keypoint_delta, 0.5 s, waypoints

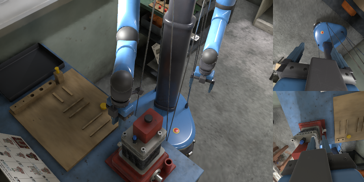R -52 924 584, -8 99 -11, -75 1 66, 24. L 365 1148 961, 0 100 0, -93 0 36, 94. Base. Camera 2040, 2 78 63, 100 -2 0

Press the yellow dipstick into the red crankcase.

R352501627504496476475496491 L500500500500500500500500500 B500500500
